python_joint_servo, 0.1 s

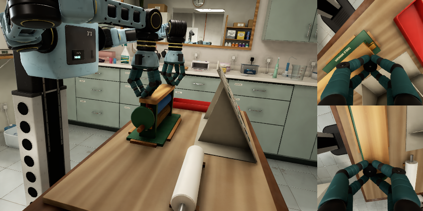R joints 107 41 -99 109 -77 89 -104, 438 -131 182, 0 0 -100, 98 -18 0, 6, tips 19 -11 130, 19 12 130, -19 9 129, -19 -10 130. L joints 104 38 -96 99 -79 91 110, 475 130 182, 0 0 -100, 65 76 0, 0, tips 19 8 130, 19 -8 130, -19 -8 130, -19 8 130. Torso joints 654. Base. Camera 667 -779 340, -25 93 -28, 96 28 6
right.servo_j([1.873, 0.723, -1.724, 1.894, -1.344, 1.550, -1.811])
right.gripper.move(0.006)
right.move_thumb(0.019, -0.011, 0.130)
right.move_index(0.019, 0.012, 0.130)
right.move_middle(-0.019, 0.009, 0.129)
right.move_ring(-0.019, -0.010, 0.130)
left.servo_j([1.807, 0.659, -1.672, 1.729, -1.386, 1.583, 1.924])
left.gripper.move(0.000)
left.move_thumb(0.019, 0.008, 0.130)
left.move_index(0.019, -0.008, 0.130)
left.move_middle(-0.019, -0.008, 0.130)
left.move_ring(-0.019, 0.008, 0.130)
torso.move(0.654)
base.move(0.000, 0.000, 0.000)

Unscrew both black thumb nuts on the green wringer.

right.servo_j([1.839, 0.727, -1.679, 1.895, -1.364, 1.577, -2.433])
right.gripper.move(0.000)
right.move_thumb(0.018, -0.004, 0.127)
right.move_index(0.019, -0.001, 0.125)
right.move_middle(-0.018, 0.003, 0.126)
right.move_ring(-0.019, -0.002, 0.127)
left.servo_j([1.828, 0.654, -1.697, 1.725, -1.370, 1.572, 2.549])
left.move_thumb(0.018, 0.004, 0.128)
left.move_index(0.019, 0.001, 0.126)
left.move_middle(-0.019, 0.001, 0.126)
left.move_ring(-0.019, -0.001, 0.126)
